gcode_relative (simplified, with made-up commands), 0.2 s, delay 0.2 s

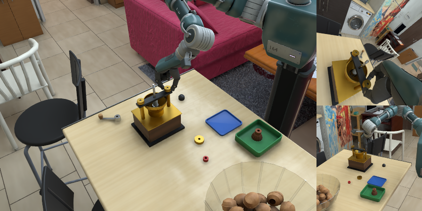R 512 -175 171, -1 0 -100, 54 -84 0, 9, tips 16 29 124, 16 64 125, 6 43 65, -10 41 58, -21 41 53. Camera 1013 424 796, -45 -59 -67, -76 65 -7

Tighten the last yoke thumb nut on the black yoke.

G91 G1 X0.4 Y-0.3 Z0.7 A-0.2 B-0.2 C-7.1 S9.9
M100 (thumb) -0.7 -5.6 1.1
M100 (index) -0.1 5.2 0.9
M100 (middle) 0.0 -0.7 1.3
M100 (ring) 0.0 -1.3 1.6
M100 (little) -0.3 -1.1 1.0
